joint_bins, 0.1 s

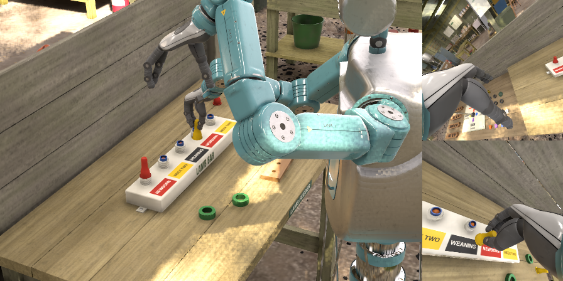R joints 39 27 -24 102 4 -104 58, 543 -307 137, 0 -1 -100, 76 -65 0, 12, tips 15 33 124, 24 59 125, 7 62 126. L joints 115 45 -54 100 81 -114 49, 458 250 530, 0 0 -100, -100 0 0, 96, tips 15 12 123, 21 -106 124, 4 -106 125. Torso joints 332. Base. Camera 180 1476 1087, 15 -86 -48, -99 -16 -2

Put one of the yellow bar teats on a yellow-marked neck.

139 120 121 115 129 133 124 26 128 128 128 128 128 128 128 128 128 128 128 128 128 128 128 128 255 128 128 128 128 128 128 128 128 128 128 128 128 128
